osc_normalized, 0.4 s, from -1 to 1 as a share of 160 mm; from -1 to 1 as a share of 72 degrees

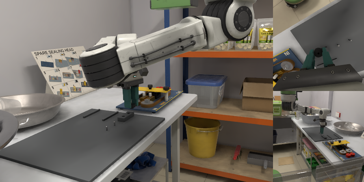R 677 -47 77, -1 1 -100, 27 96 0, 28. Base. Camera 207 779 348, 46 -86 -23, -88 -47 -4

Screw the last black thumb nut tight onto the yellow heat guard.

[0.294, -0.620, 0.131, -0.001, -0.004, 0.499, 0.59, 0.000, 0.000, 0.000]
